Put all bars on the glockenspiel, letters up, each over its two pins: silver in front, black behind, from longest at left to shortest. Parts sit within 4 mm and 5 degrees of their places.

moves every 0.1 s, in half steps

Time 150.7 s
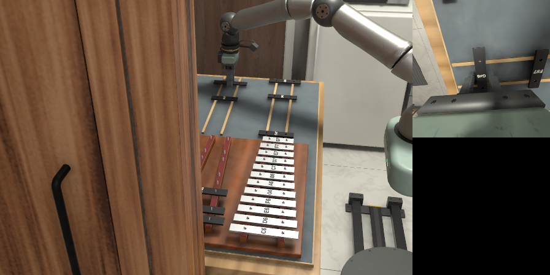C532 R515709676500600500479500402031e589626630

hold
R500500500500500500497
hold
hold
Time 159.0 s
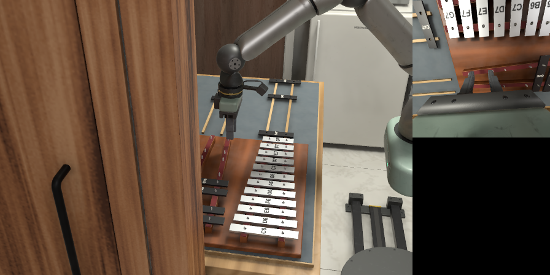C532 R512691559500600500479500402031e591592576

R546498600
R546500598e539474547
R546500598500500500500
R546500600
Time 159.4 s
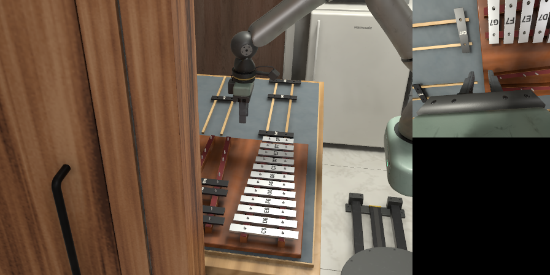C532 R522691582500600500479500402031e600586587

R546500598
R546500600
R548500601
R548500599
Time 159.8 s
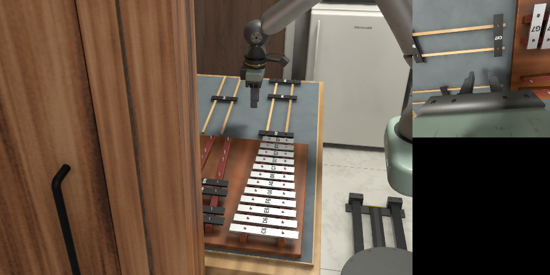C532 R531691601500600500479500402031e608583594

R546500598
R546500600
R546498600
R546500598
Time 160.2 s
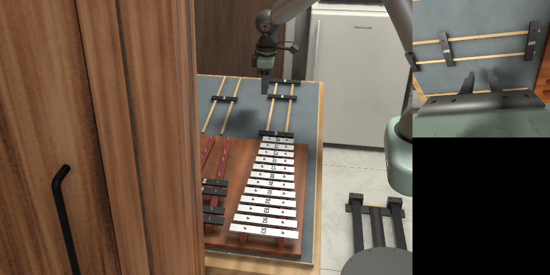C532 R543690626500600500479500402031e614582601

R546500598
R546500600
R546500600
R546500598
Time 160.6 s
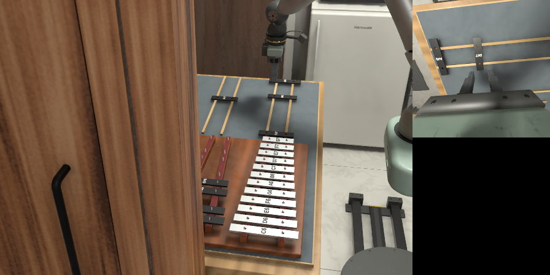C532 R553690649500600500480500402031e618583609

R548500599
R546512596
R543528591e511528554
R533544573
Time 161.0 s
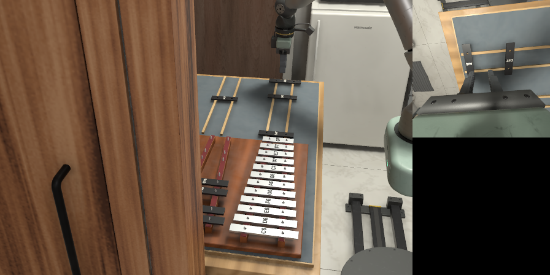C532 R562692668500600500480500402031e621587619

R519554543
R508548518
R503528507
R500512502
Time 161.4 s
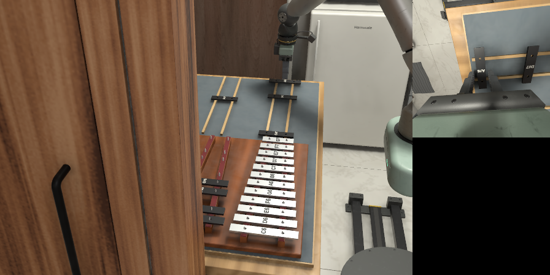C532 R566703677500600500479500402031e619592625

R498504500
hold
hold
R500510498500498500500
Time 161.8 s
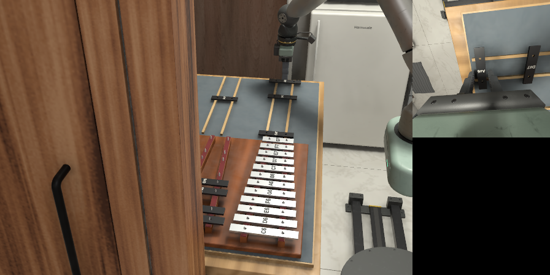C532 R566703677500600500479500402031e619592626

R500520498
R500524500
R500522500
R500516500
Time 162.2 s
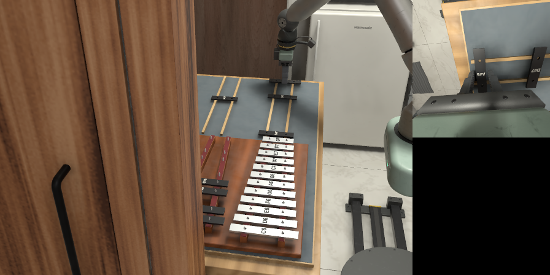C532 R566708676500600500480500402031e618594627

R500510500
hold
hold
R500500500500500500497
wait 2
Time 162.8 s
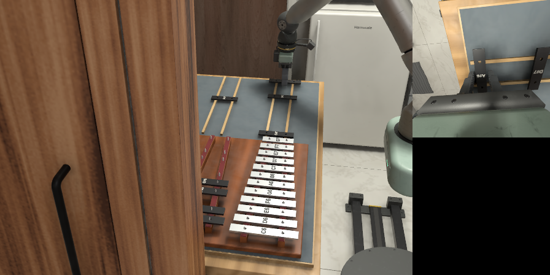C532 R566709676500600500480500402031e617595628

hold
hold
R500500500500500500497
hold
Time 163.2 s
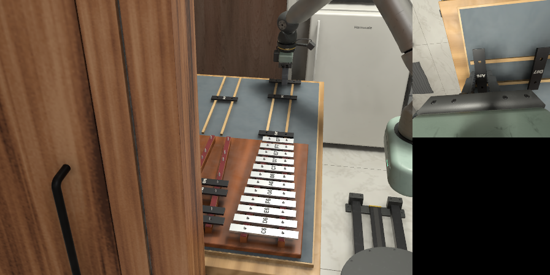C532 R566709676500600500480500402025e617595628

R500500500500500500497
hold
R500500500500500500497
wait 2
R500498500
R500490500
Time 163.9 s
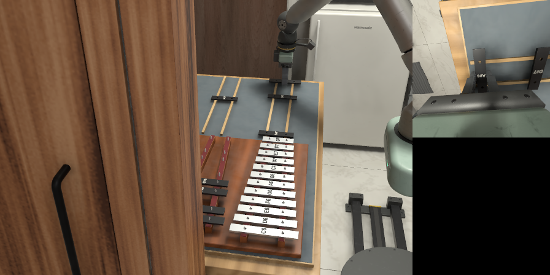C532 R566709676500600500480500402023e617595628

R500476500
R500452498
R496434491
R485428468
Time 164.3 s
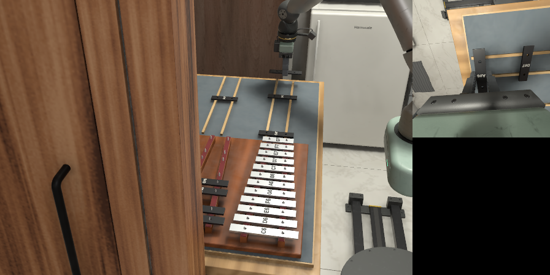C532 R565697675500600500480500402023e620590624

R470436442
R460462420
R457486409
R455498406
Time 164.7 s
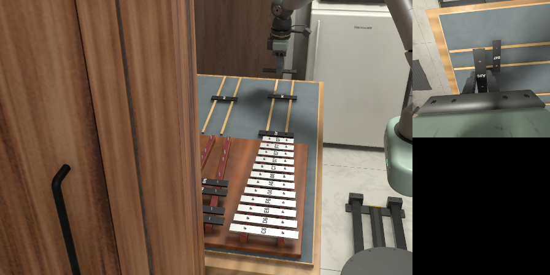C532 R556690656500600500480500402023e620584613

R453500406
R453500406
R454500404
R454500404
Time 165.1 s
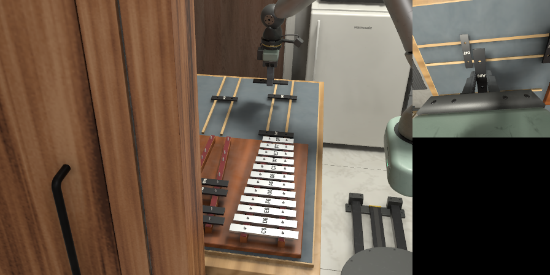C532 R546690635500600500480500402023e615582605

R454500404
R453500406
R453500406
R453500406
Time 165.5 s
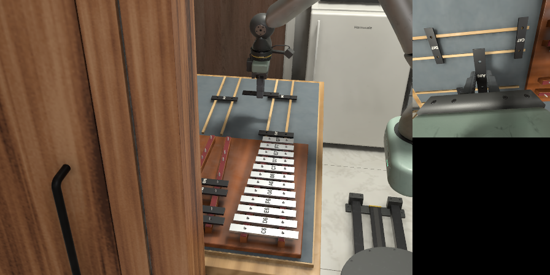C532 R536690614500600500480500402023e610582597

R455500404e475506476
R454500404
R453500406
R454500404
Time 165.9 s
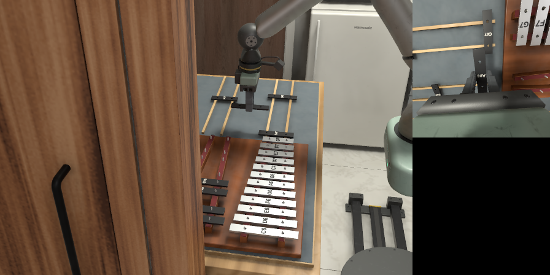C532 R525690592500600500480500402023e604584591

R454500404
R454500404
R453500406
R453500406500500502500
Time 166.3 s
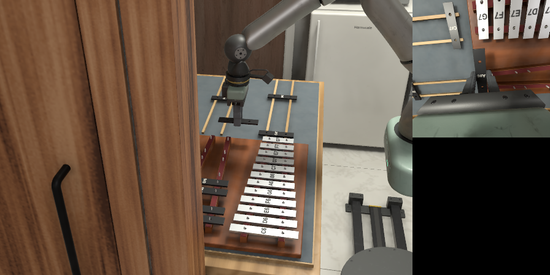C532 R515690570500600500480500402023e595589583

R455500404
R455500404
R453500406
R453500406
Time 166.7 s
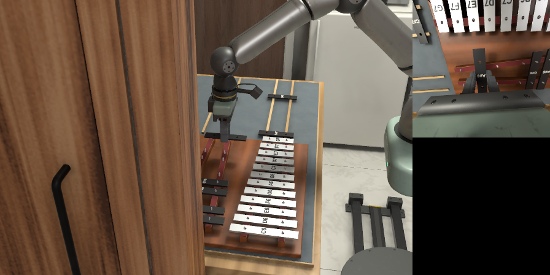C532 R505690549500600500480500402023e587596573

R454500404
R454506404
R456514411
R466524431
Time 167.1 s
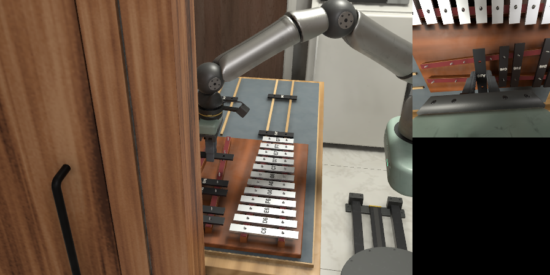C532 R496692530500600500480500402023e578608561

R477532454
R488526479
R495514493
R500504500
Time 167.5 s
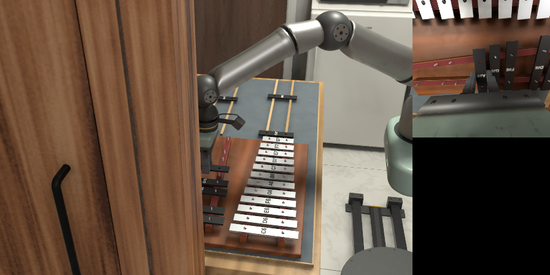C532 R493697524500600500480500402023e574615557

hold
hold
hold
R500506500500502498500
R500512502
